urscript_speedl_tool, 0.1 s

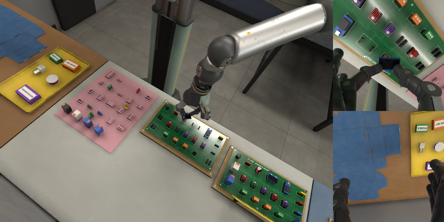R -620 395 742, 0 100 0, 82 0 -57, 126, tips 0 -75 145, 23 74 147, 0 74 147, -23 74 147. L 167 625 399, -5 100 0, -99 -5 -13, 16, tips 0 16 145, 23 -79 145, 0 -18 146, -23 -78 145. Base. Camera 728, 11 84 54, 99 -13 0

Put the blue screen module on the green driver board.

speedl(in_tool([0.001, 0.003, -0.001, 0.00, 0.00, 0.00]), a=5) # right
rq_move(0) # right
set_thumb([0.000, 0.000, 0.000]) # right
set_index([0.000, 0.000, 0.000]) # right
set_middle([0.000, 0.000, 0.000]) # right
set_ring([0.000, 0.000, 0.000]) # right
speedl(in_tool([0.025, -0.153, 0.059, 0.01, -0.06, 1.65]), a=5) # left
rq_move(252) # left
set_thumb([0.000, 0.000, 0.000]) # left
set_index([0.000, 0.000, 0.000]) # left
set_middle([0.000, 0.000, 0.000]) # left
set_ring([0.000, 0.000, 0.000]) # left
set_base([0.000, 0.000, 0.00])
